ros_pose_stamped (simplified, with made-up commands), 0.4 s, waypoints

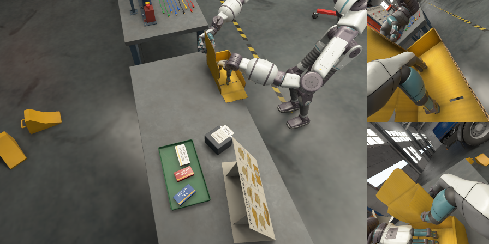R 848 -90 958, 7 96 -26, 100 -7 1, 28, tips 21 23 153, 30 71 155, 6 71 155. L 779 57 820, 13 1 -99, -18 98 -2, 119, tips 23 12 151, 30 -129 153, 6 -130 155. Base. Camera 1249 1320 2149, -7 -58 -81, -97 22 -8
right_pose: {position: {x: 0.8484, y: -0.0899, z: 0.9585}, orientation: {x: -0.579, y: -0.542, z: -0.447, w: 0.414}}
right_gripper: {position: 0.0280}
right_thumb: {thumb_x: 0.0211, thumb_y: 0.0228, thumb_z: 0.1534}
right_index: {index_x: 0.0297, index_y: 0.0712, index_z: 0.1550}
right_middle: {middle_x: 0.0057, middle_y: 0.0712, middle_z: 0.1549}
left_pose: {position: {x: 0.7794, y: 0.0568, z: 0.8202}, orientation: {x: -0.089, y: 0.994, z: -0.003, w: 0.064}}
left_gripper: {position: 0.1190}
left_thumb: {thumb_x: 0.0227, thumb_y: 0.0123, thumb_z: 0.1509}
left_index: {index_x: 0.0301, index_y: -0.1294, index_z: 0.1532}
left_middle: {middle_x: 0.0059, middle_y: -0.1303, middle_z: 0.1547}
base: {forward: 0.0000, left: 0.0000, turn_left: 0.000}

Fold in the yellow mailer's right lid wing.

right_pose: {position: {x: 0.8508, y: -0.0877, z: 0.9557}, orientation: {x: -0.578, y: -0.541, z: -0.449, w: 0.414}}
right_gripper: {position: 0.0000}
right_thumb: {thumb_x: 0.0226, thumb_y: 0.0465, thumb_z: 0.1489}
right_index: {index_x: 0.0292, index_y: 0.0571, index_z: 0.1504}
right_middle: {middle_x: 0.0062, middle_y: 0.0637, middle_z: 0.1521}
left_pose: {position: {x: 0.7786, y: 0.0576, z: 0.8057}, orientation: {x: -0.089, y: 0.994, z: 0.004, w: 0.058}}
left_gripper: {position: 0.1068}
left_thumb: {thumb_x: 0.0258, thumb_y: 0.0082, thumb_z: 0.1520}
left_index: {index_x: 0.0301, index_y: -0.1288, index_z: 0.1532}
left_middle: {middle_x: 0.0069, middle_y: -0.1285, middle_z: 0.1557}
